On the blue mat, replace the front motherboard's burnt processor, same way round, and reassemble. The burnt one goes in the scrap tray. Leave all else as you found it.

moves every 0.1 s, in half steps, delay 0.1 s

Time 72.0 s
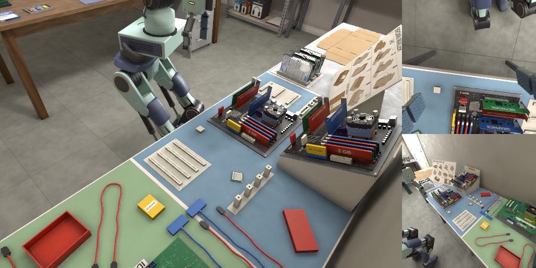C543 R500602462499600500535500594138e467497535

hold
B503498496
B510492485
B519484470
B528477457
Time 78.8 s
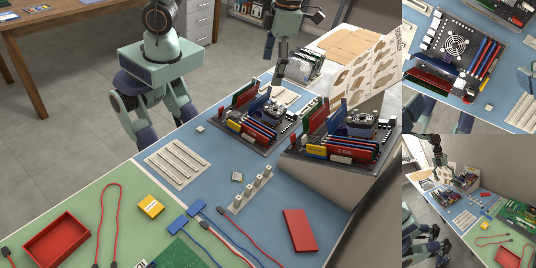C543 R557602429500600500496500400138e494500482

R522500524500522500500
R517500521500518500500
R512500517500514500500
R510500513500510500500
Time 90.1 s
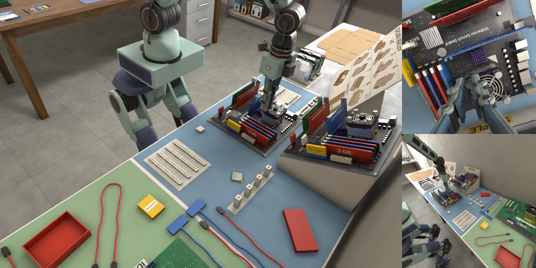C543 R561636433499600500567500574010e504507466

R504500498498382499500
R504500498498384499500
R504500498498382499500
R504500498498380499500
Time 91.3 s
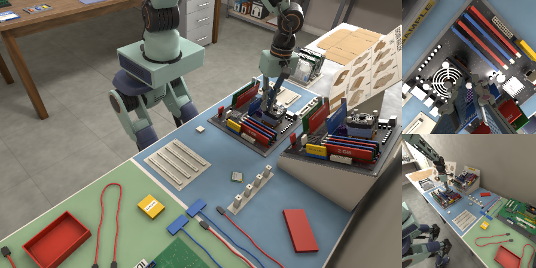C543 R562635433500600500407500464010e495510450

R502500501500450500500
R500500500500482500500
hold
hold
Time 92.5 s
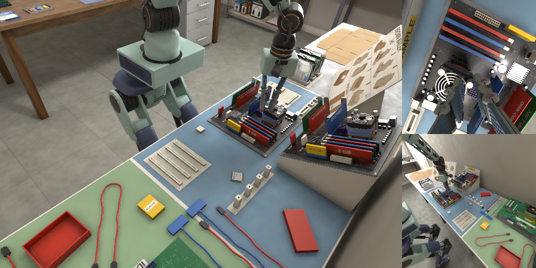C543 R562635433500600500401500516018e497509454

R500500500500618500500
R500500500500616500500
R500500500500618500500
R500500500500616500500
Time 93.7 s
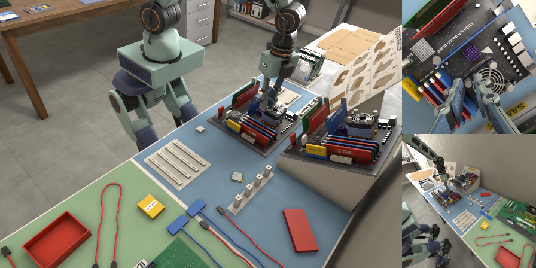C543 R562635433500600500596500529018e506507469

R500500500500616500500
R500500500502616501500
R500500500502616501500
R500500500500618500500
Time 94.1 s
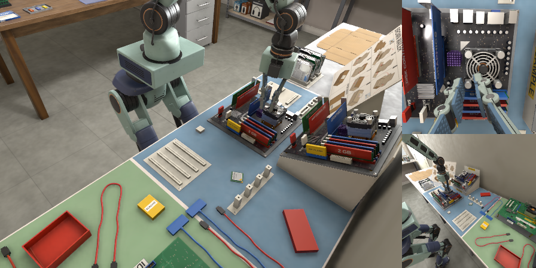C543 R562635433500600500583500444018e509507473

R502500501500618500500
R499500502500616500500
R500502500500604500500
R500502500500586500482
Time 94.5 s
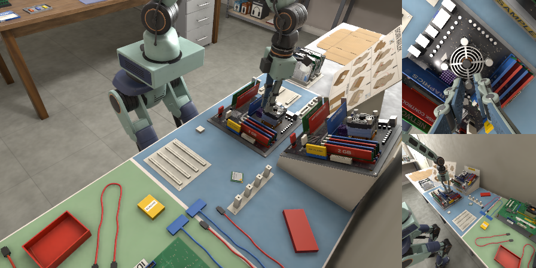C543 R562635433500600500509500400018e512508478

R500500500500536500500
R500500500500482500500
R500498500500432500500
R500498500500398500500
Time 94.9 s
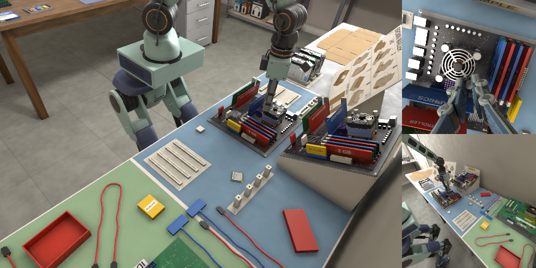C543 R562636433500600500480500402011e513508479

R500498500498386499500
R498498499498384499500
R500498497498382499500
R500498497498382499500
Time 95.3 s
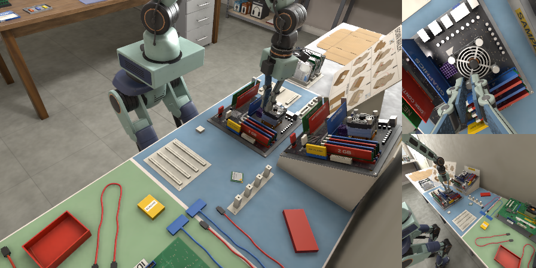C543 R562636433500600500558500418010e510507475

R500498497498384499500
R501498496498384499500
R502498497498382499500
R502498497498382499500
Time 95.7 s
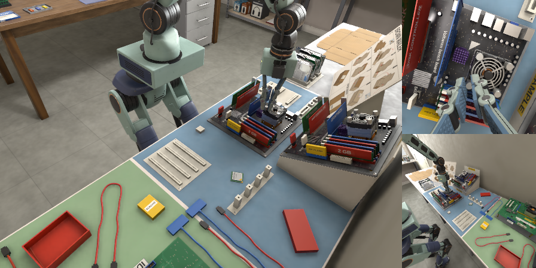C543 R562636434500600501600501494010e507507470

R504498495498384499500
R504498495498382499500
R505498496497382498500
R505498496498382499500
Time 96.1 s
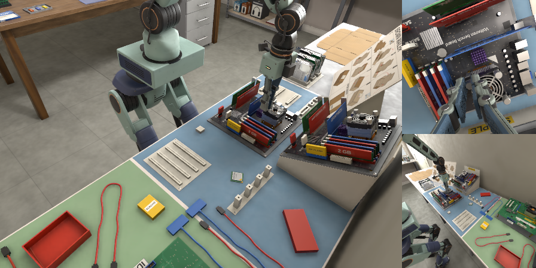C543 R561636434499600501568500574010e505507466

R505498496498382499500
R505498496500382497500
R506498499500380497500
R506498499498384499500
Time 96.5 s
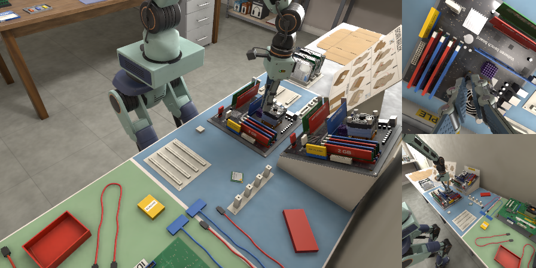C543 R561636433499600500484499599010e502507461

R506498499498382499500
R504498501501380498500
R504498501500382500500
R504498501498382499500
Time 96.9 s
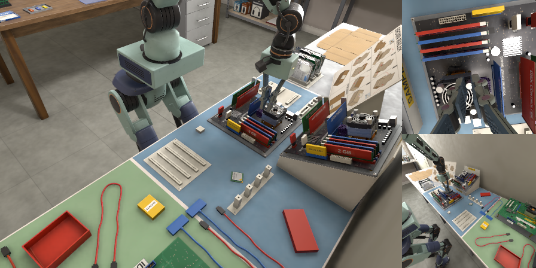C543 R561635433499600500414499550010e499508456

R503498502500384500500
R503498502500384500500
R502498501500396500500
R502498501500414500500
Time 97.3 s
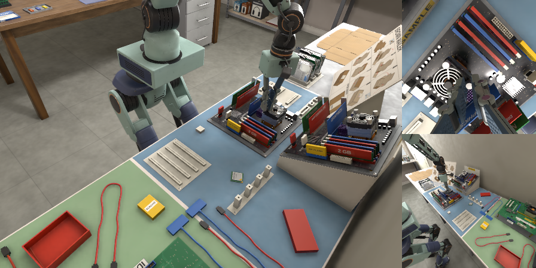C543 R562635433500600500403499474010e496510451

R502498501500448500500
R500498500500482500500
hold
hold
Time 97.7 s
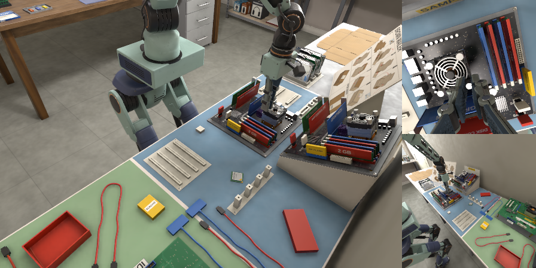C543 R562635433500600500429500429010e494511447

hold
hold
R500496500
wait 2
R500496500500514500510
R500496500500534500508
R500496500500570500500
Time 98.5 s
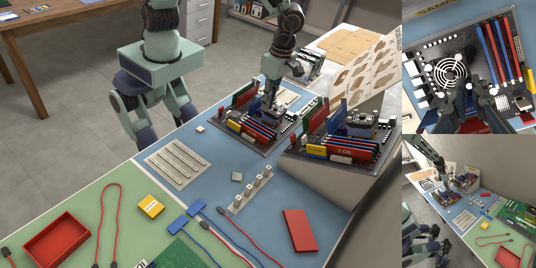C543 R562635433500600500424500435012e494511448

R499500502500600500500
R499500502501614498500
R499500502501618498500
R500500500500618500500
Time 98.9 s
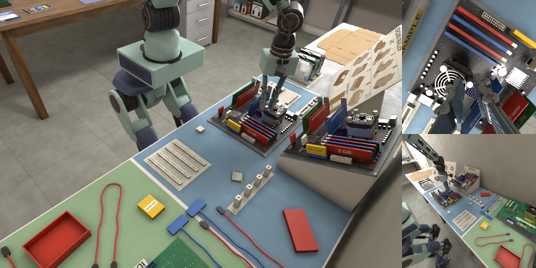C543 R562635433500600500400500505018e496509453

R500500500500616500500
R500500500500616500500
R500500500501616498500
R501500498501618498500
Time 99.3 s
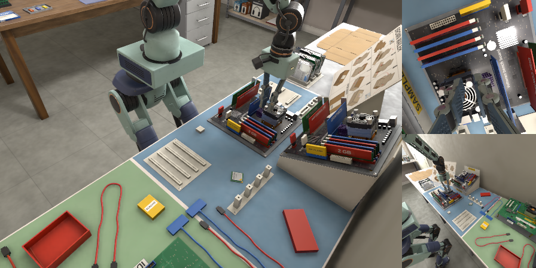C543 R562635433500600500440500580018e500507459

R500500500502620501500
R500500500502620501500
R500500500500616500500
R500500500500618500500
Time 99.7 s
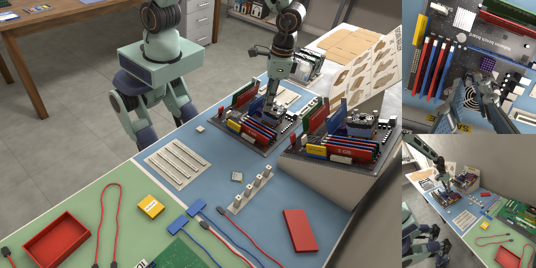C543 R562635433500600500526500597018e503507463

R500500500501618498500
R500500500501618498500
R499500502500616500500
R499500502502618501500
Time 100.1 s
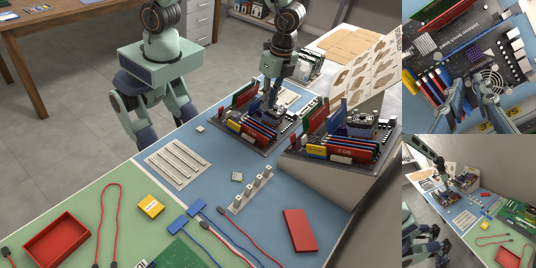C543 R562635433500600500591500540018e505507468

R500502500502616501500
R501500498500618500500
R500500500500618500500
R499500502500618500500
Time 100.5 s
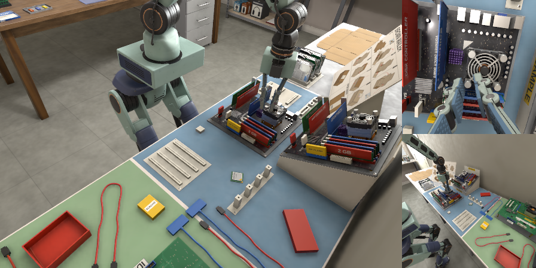C543 R562635433500600500589500455018e508507472

R500502500500620500500
R500500500500618500500
R500500500501616498500
R500500500501606498500
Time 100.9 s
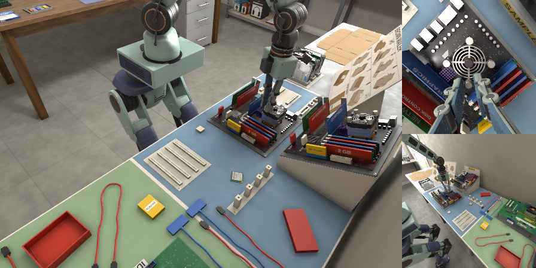C543 R562635433500600500520500402018e511507477

R500500500502586501482
R500500500502536501500
R500500500500484500500
R500500500498432499500
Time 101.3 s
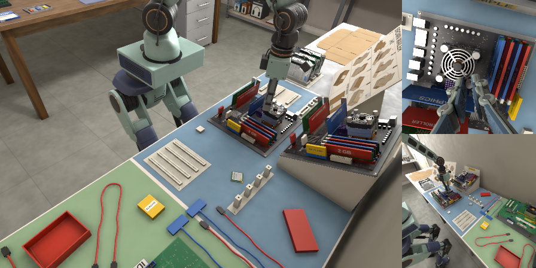C543 R562635433500600501476501403011e513508480

R500500500497398500500
R500498500497386500500
R500498500500382500500
R501498498500382500500
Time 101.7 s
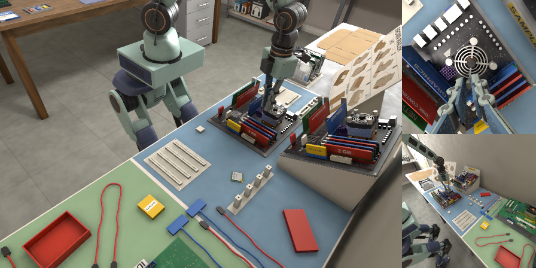C543 R562635433500600500548500412010e511507477

R500498497498380499500
R500496497498382499500
R502496497498384499500
R502496497498384499500
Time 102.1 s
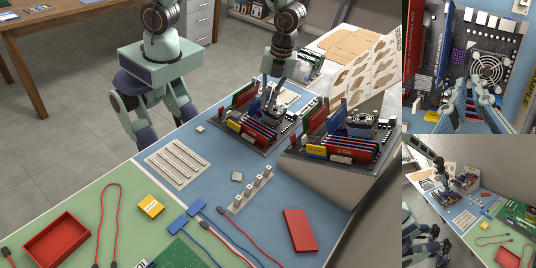C543 R562635433500600500599500484010e508507472

R502496497498384499500
R502496497498382499500
R502496497498384499500
R505494496498382499500
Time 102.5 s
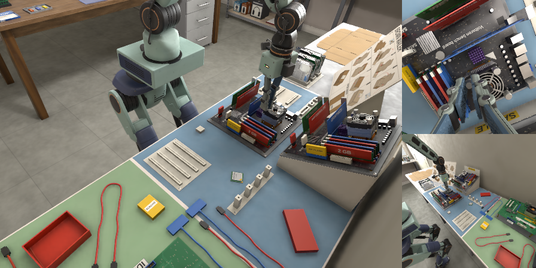C543 R561635433499600501575500566010e505507468

R504494498498384499500
R504494498498384499500
R504494498498380499500
R506494499498382499500
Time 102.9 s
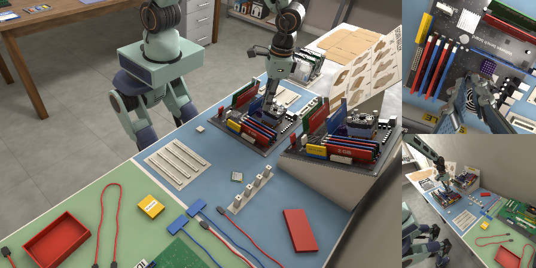C543 R561635433499600500496500600010e502507463

R506494499498382499500
R506492499498382499500
R504492501498380499500e479504471
R504492501500384497500e479504471
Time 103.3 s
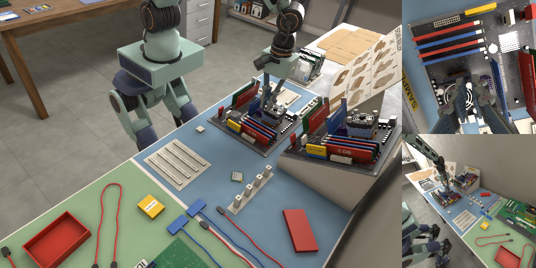C543 R561635433499600500420499559010e500507458

R504492501501382498500
R504492501500384500500
R502492501500384500500
R502492501500394500500
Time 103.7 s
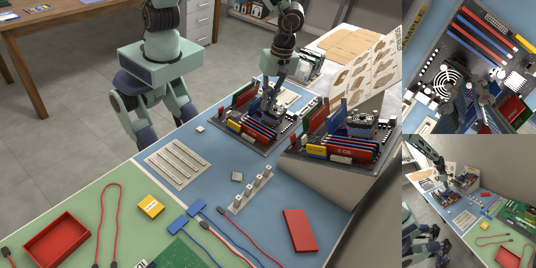C543 R562635433499600500403499475010e496509452

R502492501500412500500
R502492501500446500500
hold
hold
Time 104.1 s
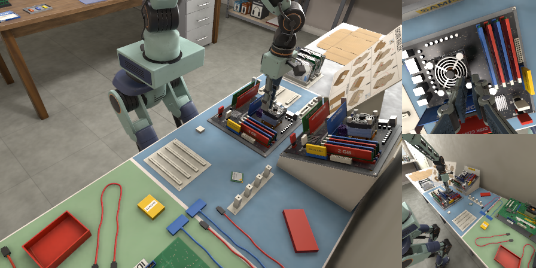C543 R562635433500600500429500429010e494511447

hold
R500492500500512500510
R500492500500530500508
R500494500500558500500
